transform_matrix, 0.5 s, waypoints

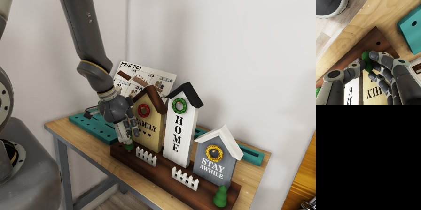R 475 147 104, 36 -15 -92, 63 77 12, 16, tips 0 -20 175, 30 10 176, 0 20 179, -30 11 176. Base. Camera 76 -340 492, 69 62 -38, 69 -72 8
matrix: -0.695 0.625 0.356 0.475 0.620 0.771 -0.145 0.147 -0.365 0.120 -0.923 0.104; gripper: 0.016; thumb: 0.000 -0.020 0.175; index: 0.030 0.010 0.176; middle: 0.000 0.020 0.179; ring: -0.030 0.011 0.176
base: 0.000 0.000 0.000

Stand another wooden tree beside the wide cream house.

matrix: -0.695 0.625 0.356 0.476 0.619 0.772 -0.145 0.147 -0.366 0.120 -0.923 0.094; gripper: 0.019; thumb: 0.000 -0.022 0.176; index: 0.030 0.013 0.176; middle: 0.000 0.022 0.179; ring: -0.030 0.014 0.176
